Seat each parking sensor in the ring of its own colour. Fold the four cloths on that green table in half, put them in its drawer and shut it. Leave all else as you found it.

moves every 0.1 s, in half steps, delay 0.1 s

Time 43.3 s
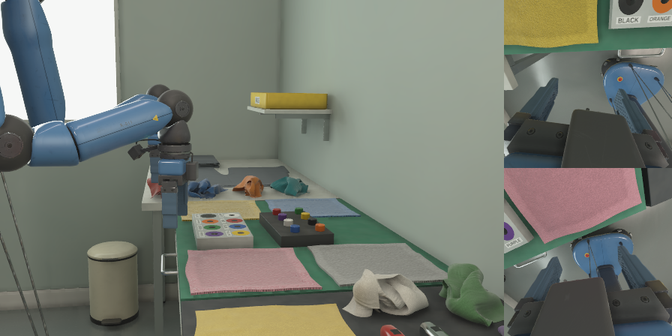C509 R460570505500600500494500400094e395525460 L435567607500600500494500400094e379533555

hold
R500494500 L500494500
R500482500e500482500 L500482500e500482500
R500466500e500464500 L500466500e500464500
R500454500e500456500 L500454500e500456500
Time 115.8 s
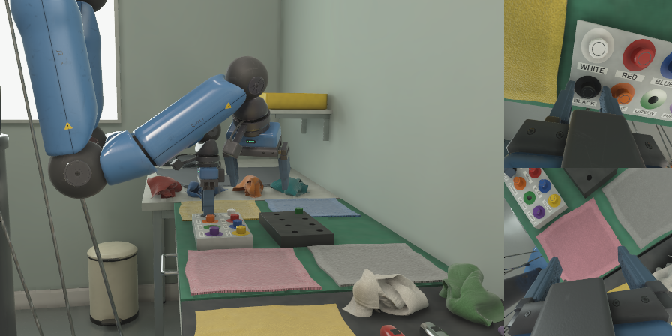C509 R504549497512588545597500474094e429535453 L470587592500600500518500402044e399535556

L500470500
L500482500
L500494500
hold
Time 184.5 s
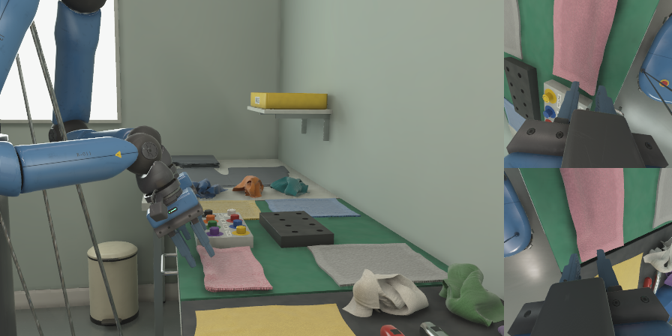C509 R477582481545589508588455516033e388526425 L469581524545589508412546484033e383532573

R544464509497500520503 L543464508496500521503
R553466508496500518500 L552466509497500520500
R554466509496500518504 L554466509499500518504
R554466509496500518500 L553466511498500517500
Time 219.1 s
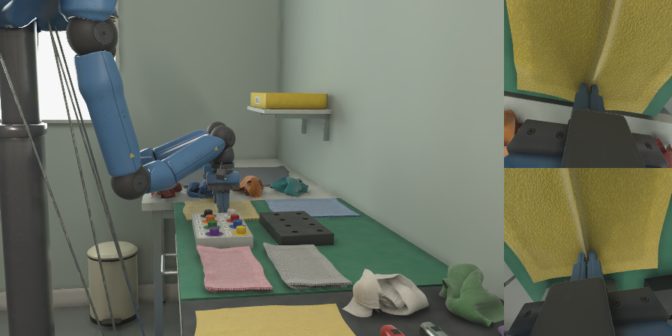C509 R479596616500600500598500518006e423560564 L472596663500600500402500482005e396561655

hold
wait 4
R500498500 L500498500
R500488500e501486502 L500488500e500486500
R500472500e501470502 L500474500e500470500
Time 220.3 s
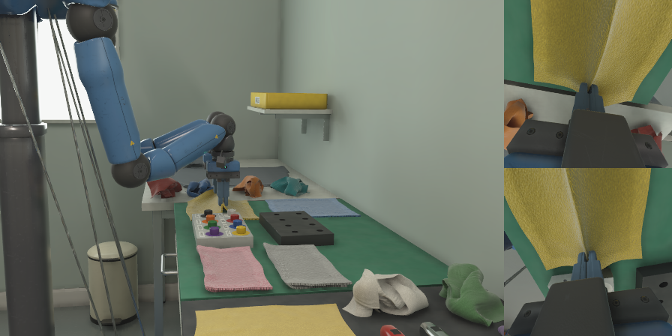C509 R479586617500600500598500518005e423552564 L472586663501600500402500482005e396553655

R499460498e500458500 L500460500e502458499
R499462498e500458500 L500462500e500458500
R500458500e501458502 L500458500e500458500
R500460500e501458502 L499460498e500458500
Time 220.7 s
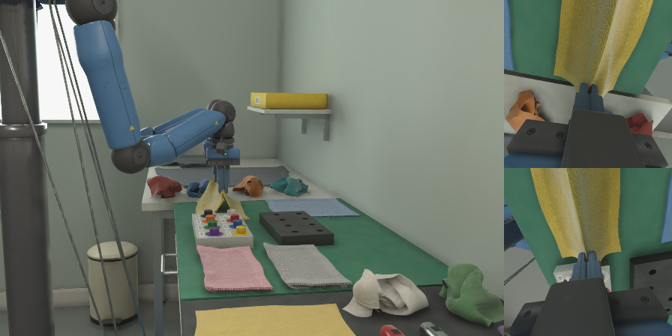C509 R479577617500600500598500518005e423543564 L472577663500600500402500482005e397544655

R500458500e501458502 L500458500e500458500
R499458498e500458500 L498458501e500458500
R500460500e500458500 L500458500e500458500
R500468500e499460498 L500466500e499460498
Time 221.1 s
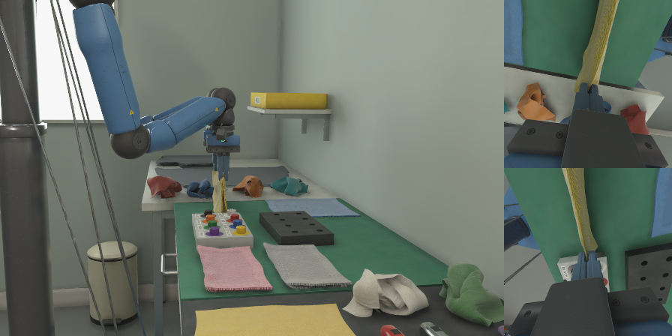C509 R479567617500600500598500518005e423534564 L472567663500600500402500482005e397535655

R500478500e499468498 L500480500e497466500
hold
hold
L500498500
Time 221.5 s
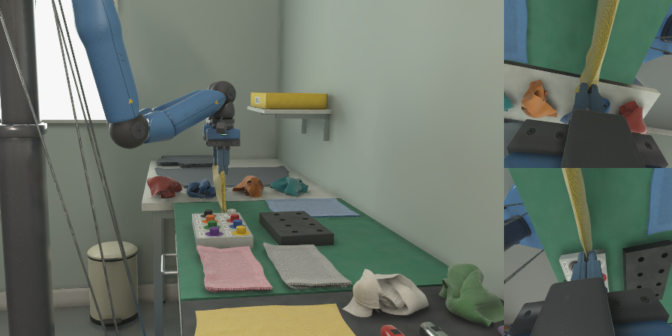C509 R479564617500600500598500518005e423527564 L472564663500600500402500482005e396528655

hold
hold
hold
hold
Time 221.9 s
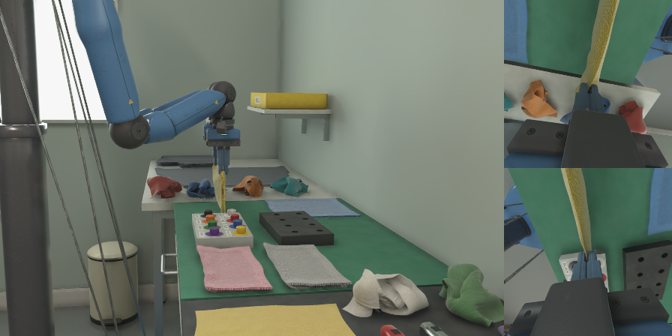C509 R479564617500600500598500518005e423527564 L472564663500600500402500482005e396528655

hold
hold
hold
hold
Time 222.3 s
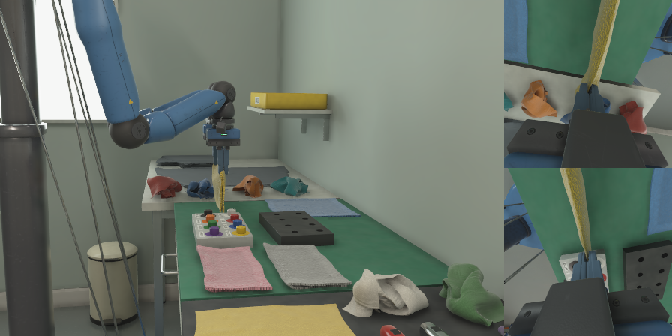C509 R479564617500600500598500518005e423527564 L472564663500600500402500482005e396528655

hold
hold
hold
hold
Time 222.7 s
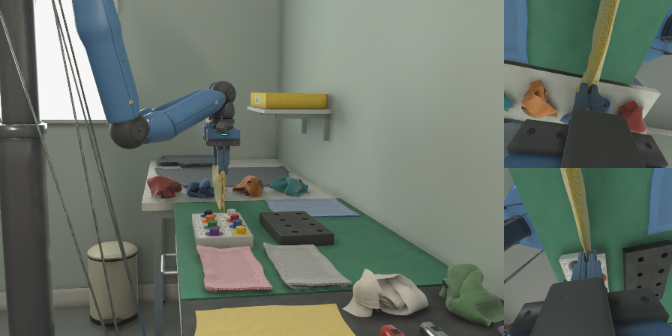C509 R479564617500600500598500518005e423527564 L472564663500600500402500482005e396528655

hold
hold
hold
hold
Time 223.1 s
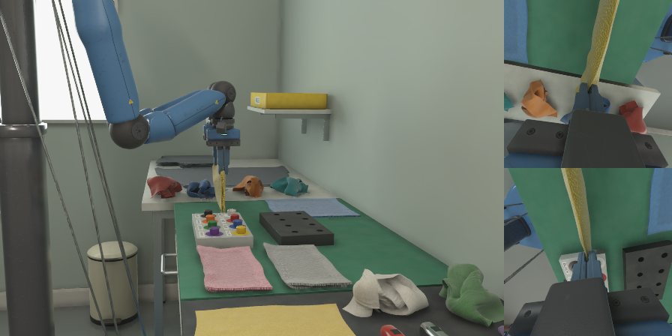C509 R479564617500600500598500518005e423527564 L472564663500600500402500482005e396528655

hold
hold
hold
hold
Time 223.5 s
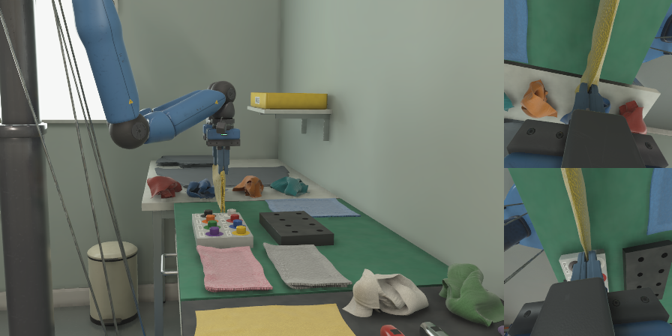C509 R479564617500600500598500518005e423527564 L472564663500600500402500482005e396528655

R517498500499500496500 L516498501502500496500
R536498498501498492500 L533496500501500492500
R544498499502498489500 L540496500503500490500
R543498501502500489500 L543498501502500489500
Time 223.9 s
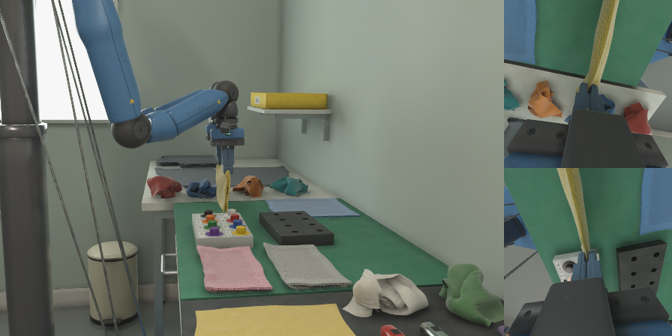C509 R484563617504600501598496518005e424527565 L477563663504600500402504482005e398528655

R542500503502500489500 L540500503502500489500
R544502505502500489500 L538502507503500490500
R543504508503500490500 L538504507503500490500
R539506509503500490500 L535506506502500489500
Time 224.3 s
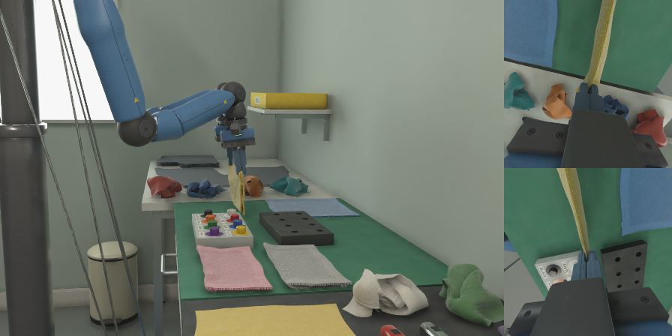C509 R494564618512599502598488518005e427526566 L486564663511599502402511482005e402527655

R515510504502500489500 L512510503502500489500
R490516497500500490500 L489514498503500490500
R476516495502500489500 L476516495503500490500
R471516494503500490500 L474516495502500489500
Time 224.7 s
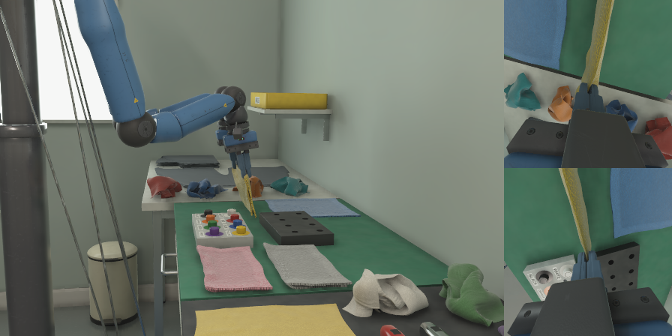C509 R496567618519598503597481518005e427526566 L487567664518598504403519482005e400527655

R468518494503500488500 L468520494502500486500
R465522494502500486500 L462522493502500486500
R461522491502500483500 L460522493504500485500
R461522491502500483500 L462522493502500483500
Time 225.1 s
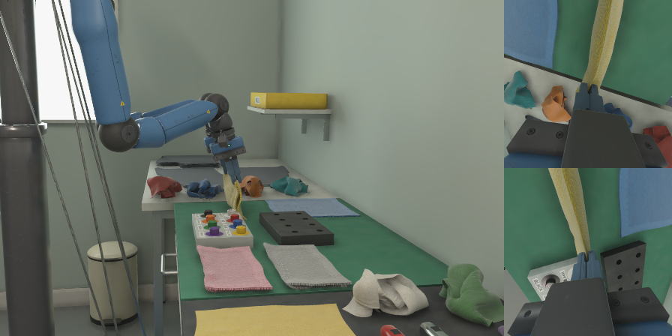C509 R489571617528596505594472518005e418529559 L480571662528596505406528483005e388530653

R462522493504500485500 L462522493502500483500
R465522494504500485500 L464522495502500483500
R466522495502500483500 L466522495504500485500
R468522494502500483500 L468522494504500485500
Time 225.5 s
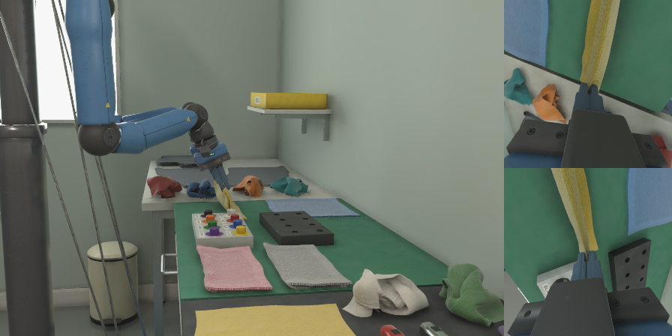C509 R481576615539592507590460517005e408530550 L472576661539592507410540483004e371530652

R470522493504500485500 L470522493502500483500
R471524494504500485500 L471522494502500483500
R471522494502498483500 L472522496502500483500
R471522494502498483500 L472522496502500483500
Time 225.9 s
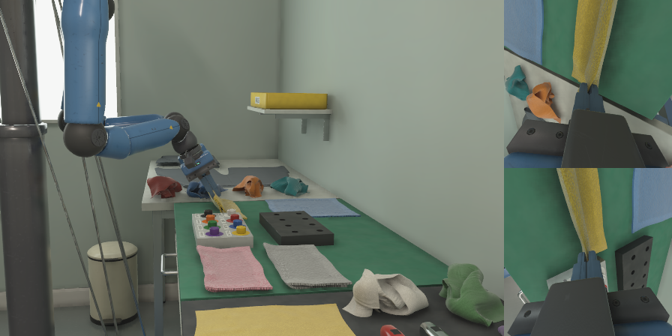C509 R474581614550586509585449516005e403530542 L465581660550586509415551484004e358528652

R474522495504500485500 L472520496504500485500
R476522495503500488500 L474520495504500485500
R476520495503500488500 L476520495502500486500
R475520496502500486500 L475522496502500486500
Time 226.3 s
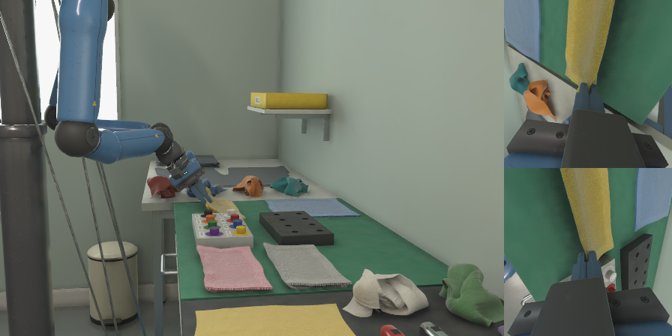C509 R468586613559580511578440515005e400529535 L460586659559580511422560485004e347524653

R472522496502500486500 L472524496502500486500
R470524493503500488500 L469524496503500488500
R468518494501500492500 L468516494501500492500
R471512494 L471510494500500497500
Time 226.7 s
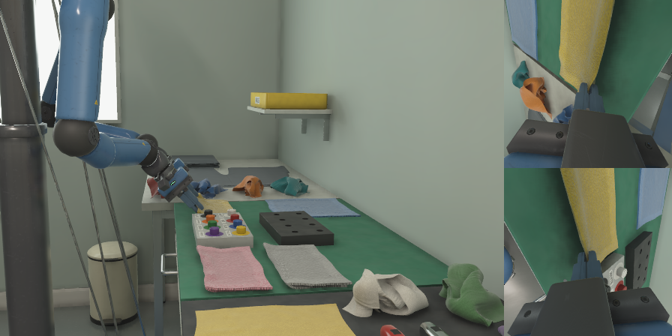C509 R462591612567573513572432514005e401528530 L453591658566574512427567487004e340521655

R482506496 L483504498
L494502499
hold
hold
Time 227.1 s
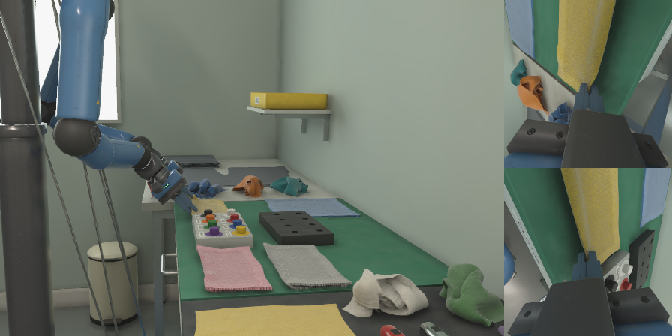C509 R459592611567573512572432514005e402528529 L450592657567573512428568487004e337520657

hold
R500498500
R500498500500500500515 L500498500500500500516
hold
hold
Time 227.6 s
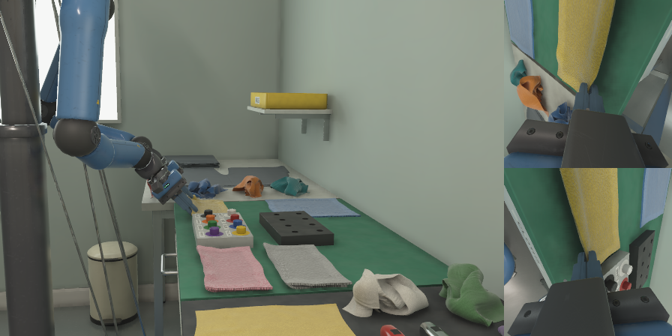C509 R459592611567573512572432514006e402528529 L450592657567574512428568487004e337520657

hold
hold
hold
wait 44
R497496500500500503500 L497498500
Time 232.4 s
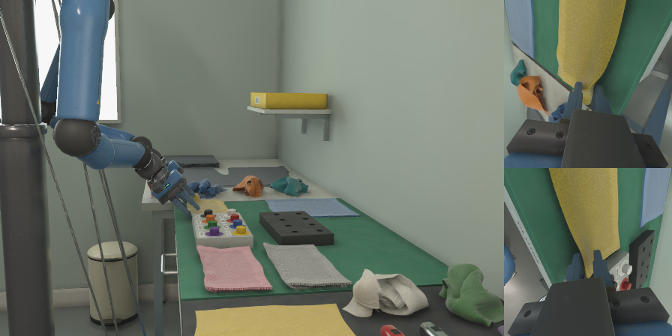C509 R459592611567573512572432514020e402528529 L450592657567574512428568487020e337520657

R492492499499500506500 L492492499499500506500
R486488498499500508500 L486488498499500508500
R486488498499500508500 L486488498499500508500
R488488497499500508500 L486488498497500510500
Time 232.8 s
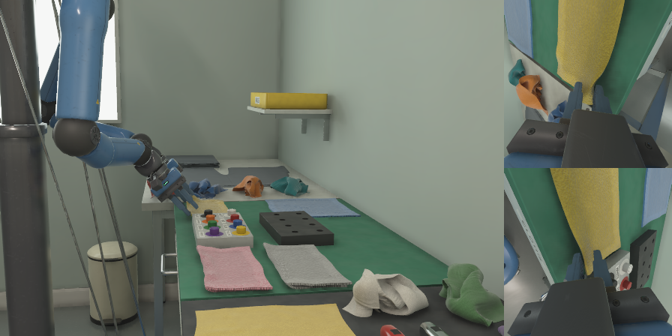C509 R457590611564576512574435514020e402527528 L449590657564576512426565486020e336519657

R488488497499500508500 L486486498497500510500
R490482497498500514505 L492482499498500514505
R497470500496500521500 L500470500497500520500
R503462500495500524510 L504462499497500522510
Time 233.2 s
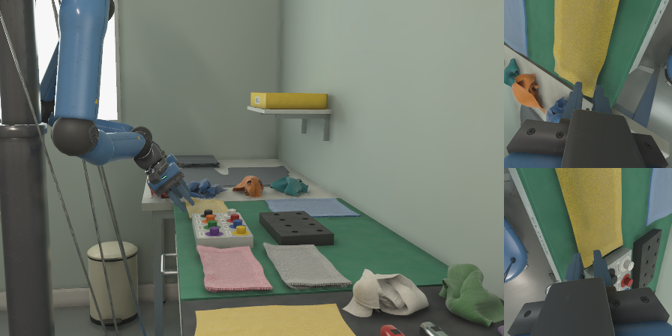C509 R454587610558581511579441515020e402527527 L446587656558581511420559485020e335519656

R504460502495500524500 L503460500496500525500
R515460504495500524504 L515462504495500524503
R535462506497500522500 L535462506495500524500
R549464509496502521503 L549464509497500522503
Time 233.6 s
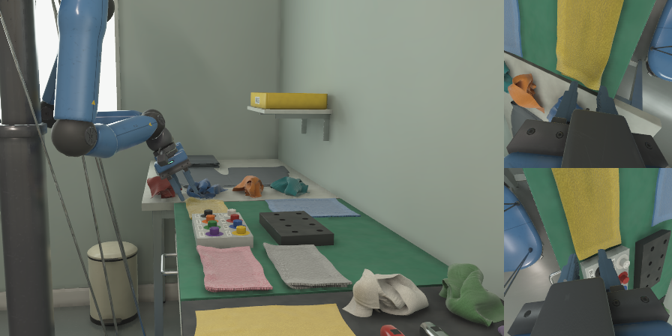C509 R456579611542590508589457517034e400528532 L447579656543590508411544484033e342523653

R554464509496502521500 L554464509497500522500
R554464512496500521503 L556464511496500521504
R553464511496500521500 L554464509496500521500
R539470506496500515500 L540470507498500517500
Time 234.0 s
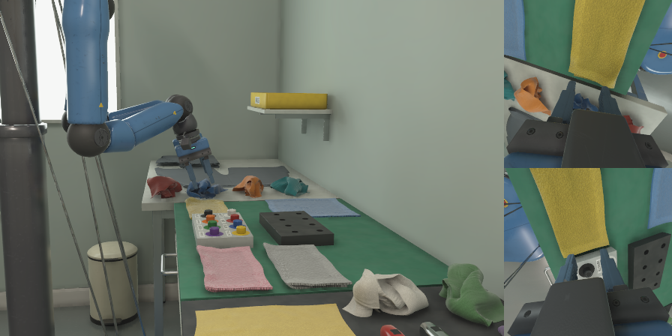C509 R467571613527596505594472518040e405530546 L459571658528596505406528483040e364529652

R518484501 L518484504
hold
hold
R497500500500500500500
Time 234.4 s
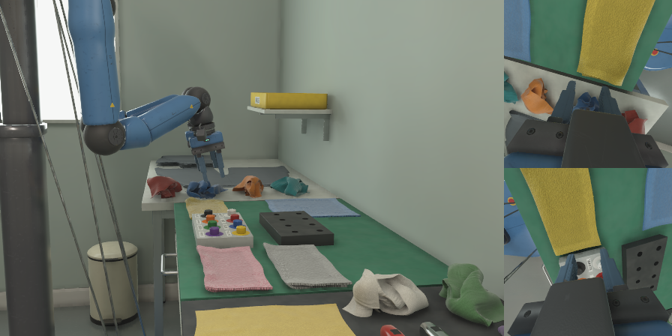C509 R473567614520598504596479518040e410530553 L464567660520598504404520483040e375530652

hold
hold
R501500502
L502500499
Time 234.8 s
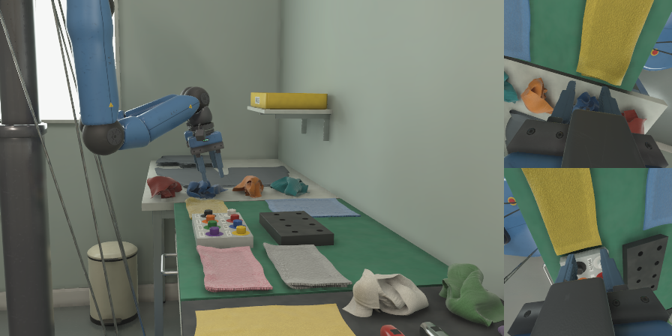C509 R472567613520598504596480518040e410530553 L464567660520598504404521482040e375530652

R500500500 L502502499
hold
L502500499
hold
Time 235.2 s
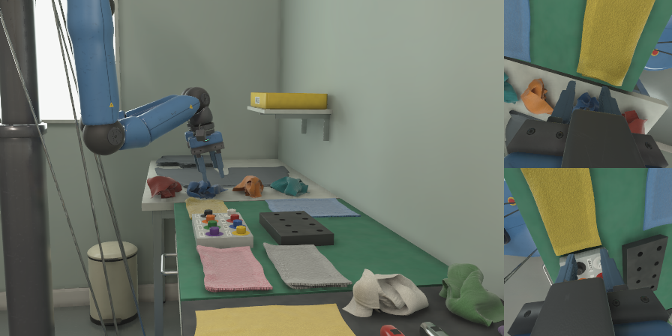C509 R472567614520598504596479518040e410530553 L464567659520598504404521482040e375530652

hold
R532484506500500497500 L531484504
R564468512 L564468509500500497500
R578462514500500497500 L578462511502500496500
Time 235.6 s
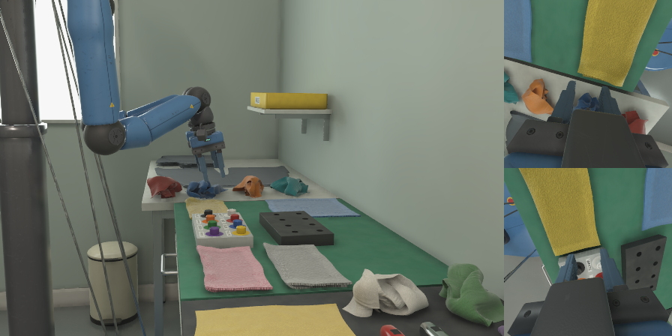C509 R475566614521598504596478518040e412530554 L467566660521598504404521483040e378530653

R578464514501500494500 L580464513501500494500
R575464514501500494500 L577464513
R575462514501500494500 L573462511501500494500
R574462512501500494500 L573460511
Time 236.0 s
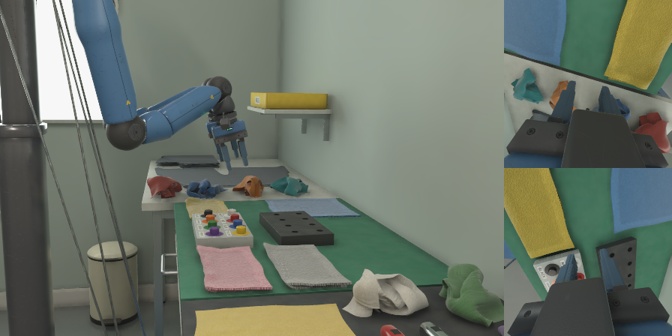C509 R492558617524597505595476518040e423527563 L484558663524597504404524483040e395528654

R572462513 L573460511500500497500
R575458514500500500500 L576460511500500500500
R575456514499500506500 L577458513499500506500
R575456514499500508500 L575454514499500508500
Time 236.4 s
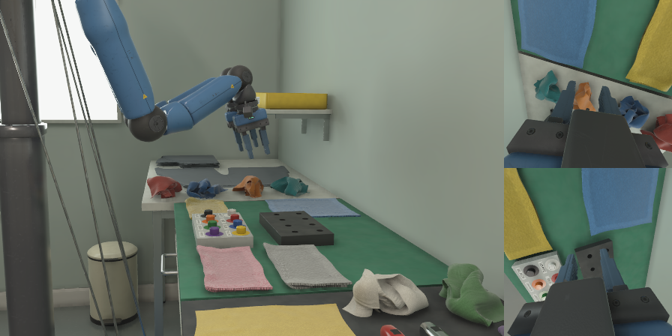C509 R508549620526597505595474518040e436522571 L500549665525597505405526483040e412524656

R575454514499502508500 L575454514499500508500
R572452513499500508500 L572454513499500508500
R570454513499500508500 L570454513499500508500
R560460510497500510500 L561458512499500508500
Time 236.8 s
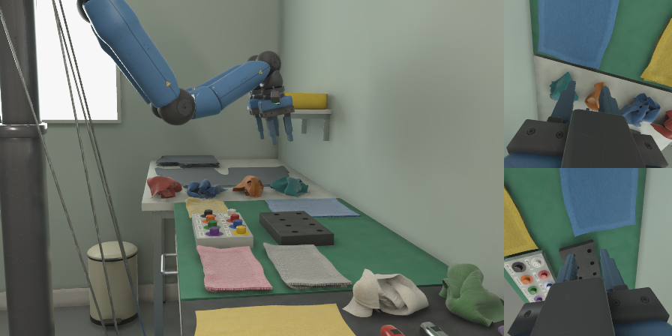C509 R525539624519598504596481518040e453511580 L517540668518598503403519483040e432512658

R549464509497500510500 L552464509497500510500
R543466508499500508500 L546468508497500510500
R543468508500500510500 L546468508500500510500
R543468508498500511500 L546466508500500510500
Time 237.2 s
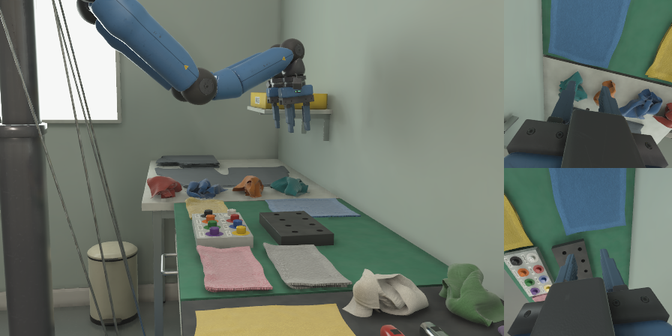C509 R537531626511599502598489518040e466498585 L529532670511599502402511482040e447498661

R543468508498500511500 L548466507497500510500
R543470508499500508500 L545470507497498510500
R540472507499500508500 L540472507499500508500
R526478505499500506500 L526480505499500506500
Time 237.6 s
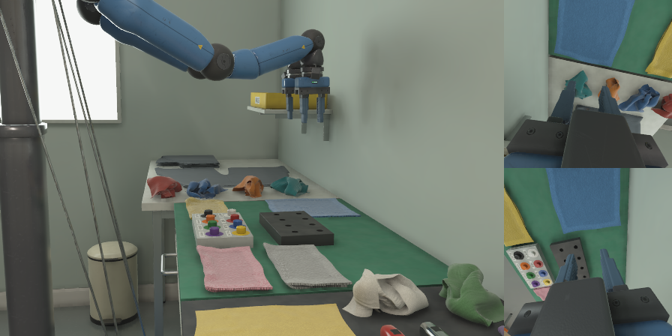C509 R547525628503600500598497518040e477482589 L540525672502600500402502482040e460479663

L510490503
R497498500500500500500
hold
hold
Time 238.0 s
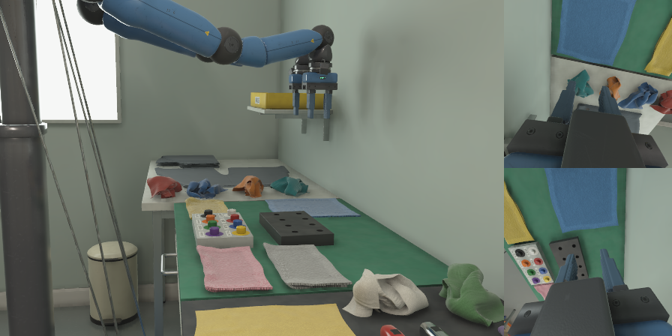C509 R550522628500600500598500518040e481473590 L543522673500600500402500482040e464468663

hold
hold
hold
R499498498
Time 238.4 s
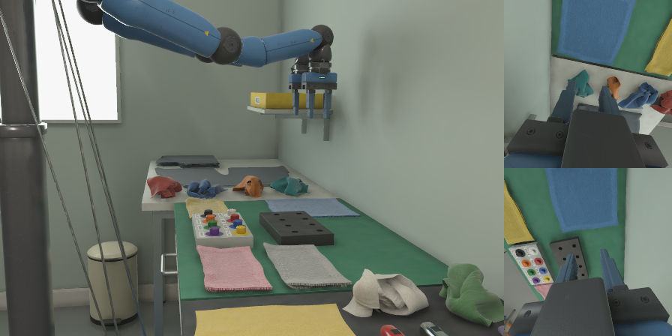C509 R550522628500600500598500518040e481473590 L543522673500600500402500482040e464468663

R499498498
hold
hold
hold
R500504500 L500504500
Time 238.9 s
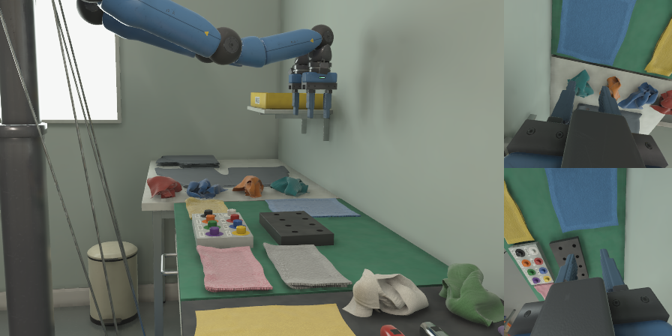C509 R550522628500600500598500518040e481473590 L543522673500600500402500482040e464468663

R500512500e500512500 L500512500e502510499
R499522498e500524500 L500522500e502522499
R500530500e500534500 L500530500e502532499
R500538500e500538500 L500536500e500538500
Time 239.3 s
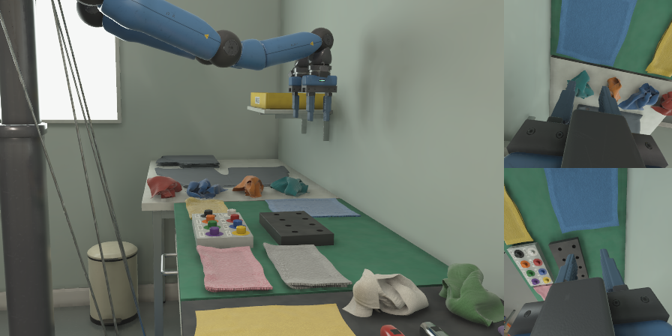C509 R550525628500600500598500518040e481476590 L543525673500600500402500482040e464471663

R500546500e500540500 L499544498e500540500
R500546500e500540500 L500546500e500538500
R498542501e500540500 L500544500e500538500
R497540500e500540500 L500540500e500538500
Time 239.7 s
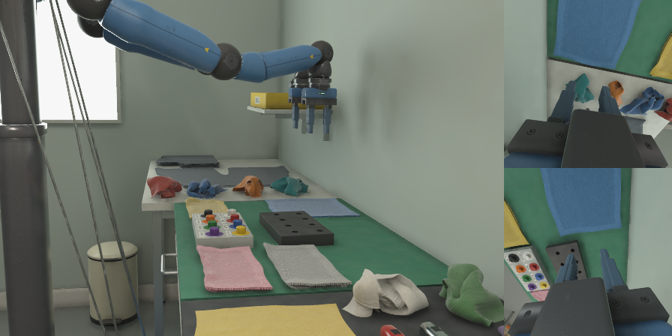C509 R550535628500600500598500518040e481485590 L543535673500600500402500482040e464479663

R499536498e500538500 L499534498e500538500
R500536500e500536500 L499536498e500538500
R500536500e501536502 L500536500e500536500
R500536500e500538500 L500536500e500536500
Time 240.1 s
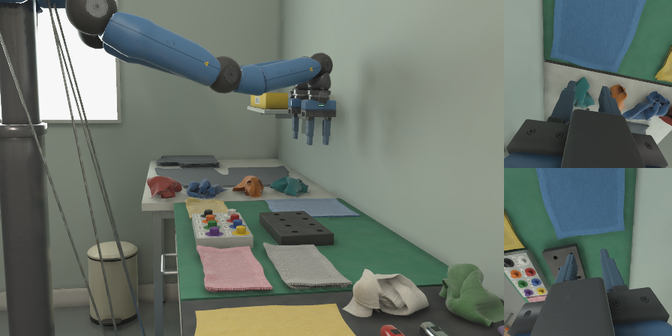C509 R550543628500600500598500518040e480493589 L543543673500600500402500482040e464488663

R500534500e500538500 L500534500e500538500
R500538500e500540500 L498538501e500540500
R498538501e500540500 L498540501e500540500
R497538500e500540500 L499538498e500538500
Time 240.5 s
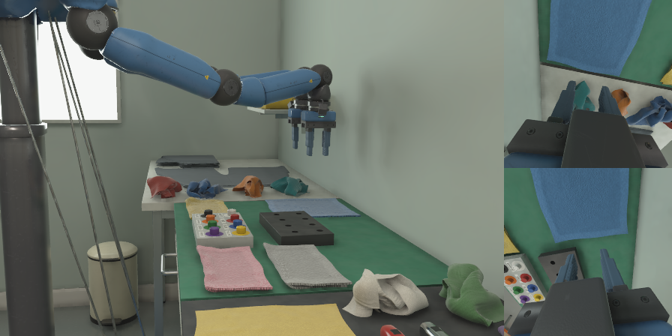C509 R550552628500600500598500518040e481501590 L543552673500600500402500482040e464496663

R499536498e500538500 L499536498e500536500
R500536500e500536500 L500536500e500536500
R500536500e501536502 L500536500e500538500
R500536500e500538500 L500536500e500538500
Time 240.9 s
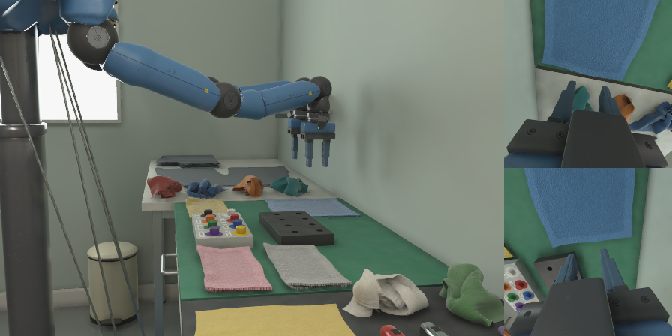C509 R550560628500600500598500518040e480510590 L543560673500600500402500482040e464504663

R500538500e500538500 L500538500e500538500
R500536500e500538500 L500536500e500538500
R499538498e500540500 L499536498e500540500
R499538498e500540500 L499538498e500540500
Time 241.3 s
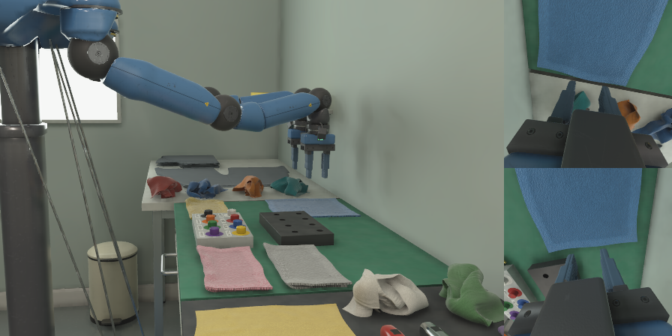C509 R550569628500600500598500518040e481518590 L543569673500600500402500482040e464513663

R500538500e500538500 L498538501e500538500
R498536501e501538502 L498536501e500538500
R498536501e500538500 L500536500e500536500
R500536500e500538500 L499538498e500536500
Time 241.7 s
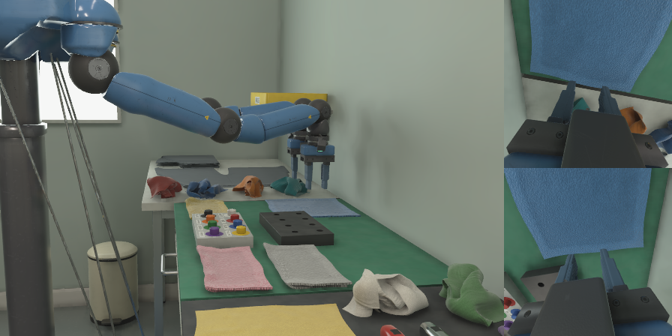C509 R550577628500600500598500518040e480527590 L543577673500600500402500482040e464521663

R500536500e500536500 L499536498e500536500
R499534498e500536500 L500534500e500536500
R499532498e500536500 L500532500e500536500
R500528500e501534502 L498526501e500536500
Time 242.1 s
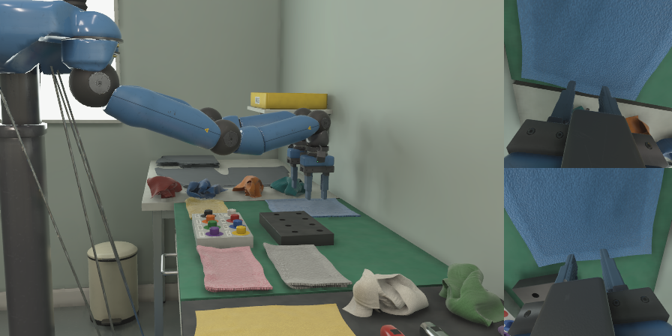C509 R550585628500600500598500518040e480535590 L543585673500600500402500482040e464529663

R500518500e501528502 L500518500e500530500
R498508501e501516502 L500510500e500516500
hold
hold
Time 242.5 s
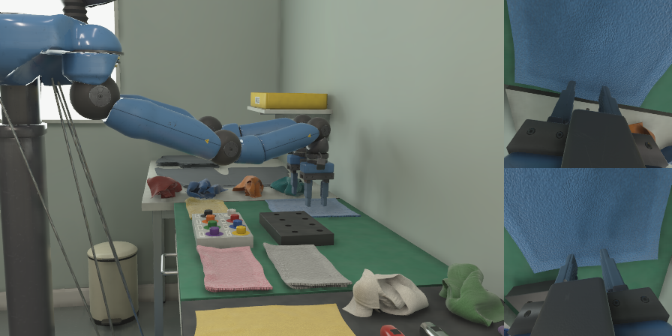C509 R550590628500600500598500518040e481541590 L543590673500600500402500482040e464536663

hold
hold
hold
R505516496 L504516502
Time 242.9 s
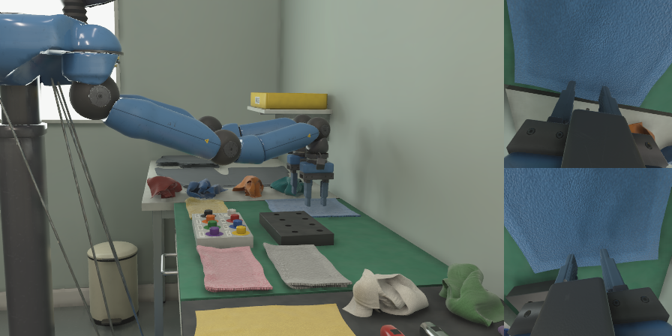C509 R550590628500600500598500518040e481541590 L543590673500600500402500482040e464535663

R509530496 L509528506
R506526498 L506526505
R502516499 L501518502
R499514498 L500514500
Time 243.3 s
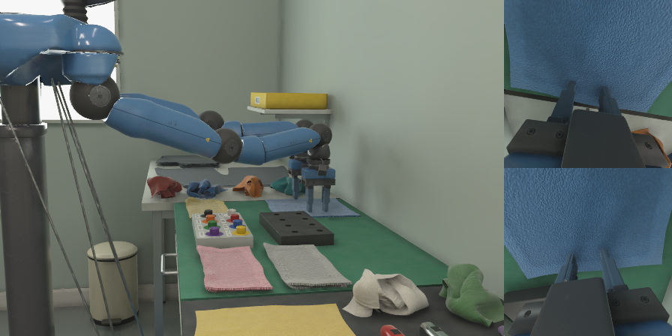C509 R551594628500600500598500518040e481540589 L545595674500600500402500482040e465531664

R500512500 L500512500
R500508500
hold
hold
